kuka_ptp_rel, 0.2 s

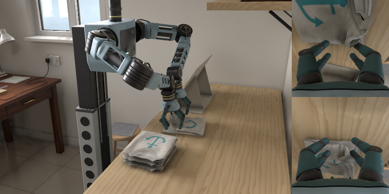R joints 71 33 -109 114 52 -71 -90, 372 -78 868, 18 1 -98, -98 -4 -18, 52, tips 19 -34 131, 19 34 131, -19 34 131, -19 -34 131. L joints 87 31 -126 118 -124 60 -79, 367 104 869, 17 0 -98, -98 -4 -17, 52, tips 18 34 131, 19 -34 131, -19 -34 131, -19 34 131. Torso joints 794. Base. Camera 676 -1345 1483, -31 89 -34, 95 33 -2

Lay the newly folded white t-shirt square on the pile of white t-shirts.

R: PTP_REL {A1 -0.01, A2 -0.84, A3 0.54, A4 -1.17, A5 2.87, A6 -0.46, A7 -1.34}
R: GRIP(52.0)
L: PTP_REL {A1 0.08, A2 -0.01, A3 0.34, A4 -0.75, A5 3.08, A6 -0.39, A7 -2.15}
L: GRIP(52.6)
